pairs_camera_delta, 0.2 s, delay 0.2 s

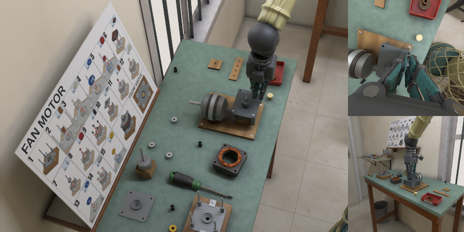R 270 -81 1470, 10 59 80, 94 21 -27, 8. Camera 1278, -9 -59 -80

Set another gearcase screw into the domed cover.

position x=+1 y=+4 z=+5 rotation rx=-0.1 ry=-0.1 rz=+0.0 grip=-2
